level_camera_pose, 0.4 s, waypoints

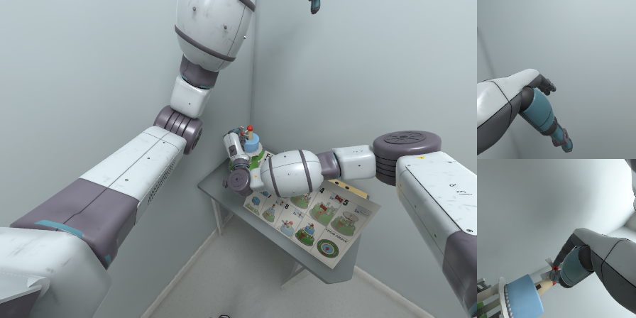R 11 438 585, 34 24 91, -51 -77 39, 3, tips 22 42 153, 24 74 155, 9 56 79. L 207 -30 589, 60 74 30, -32 57 -76, 119, tips 22 14 152, 30 -130 154, 6 -130 154. Base. Camera 689, 0 71 70, 100 0 0
R503610396534524591449423539003t500500500i500500500m500500500 L552492397560574530468557424119t500500500i500500500m500500500 B500500500

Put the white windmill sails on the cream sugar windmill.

R503610397534524591449423539000t501506499i500495499m500500502
